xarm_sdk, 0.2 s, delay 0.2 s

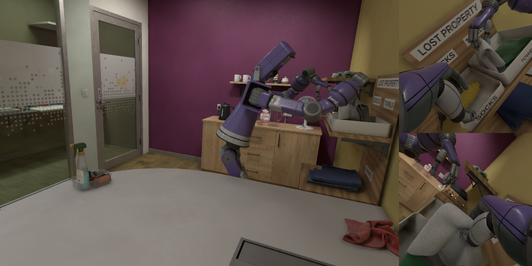R 603 -95 505, 24 38 -90, 18 89 42, 5, tips 16 43 122, 16 64 126, 4 61 126, -13 57 123. L 499 118 513, 15 -10 -98, -82 54 -18, 47, tips 15 -16 124, 21 -78 125, 4 -78 125, -12 -78 121. Base. Camera -28 -1705 617, -18 96 -22, 98 19 4
right.set_servo_cartesian([602.8, -95.2, 504.9, 154.8, 8.3, 164.5])
right.set_gripper_position(45)
right.move_thumb(16.4, 42.5, 121.8)
right.move_index(15.8, 63.7, 125.7)
right.move_middle(4.3, 61.5, 125.8)
right.move_ring(-12.9, 57.1, 122.6)
left.set_servo_cartesian([499.3, 118.4, 513.0, -169.4, -0.1, -123.2])
left.set_gripper_position(417)
left.move_thumb(15.0, -15.9, 124.3)
left.move_index(20.8, -77.9, 125.0)
left.move_middle(3.9, -78.0, 125.1)
left.move_ring(-12.5, -78.3, 121.5)
base.move(0.0, 0.0, 0.0)

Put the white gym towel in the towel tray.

right.set_servo_cartesian([597.4, -125.2, 488.5, 154.9, 7.6, 164.9])
right.set_gripper_position(0)
right.move_thumb(20.0, 72.8, 104.7)
right.move_index(20.1, 37.5, 114.7)
right.move_middle(5.0, 49.1, 120.1)
right.move_ring(-12.6, 55.2, 121.9)
left.set_servo_cartesian([499.1, 118.1, 513.1, -169.4, -0.1, -123.2])
left.move_thumb(15.1, -16.1, 124.3)
left.move_index(20.8, -78.0, 125.0)
left.move_middle(3.9, -78.1, 125.1)
left.move_ring(-12.5, -78.9, 121.4)
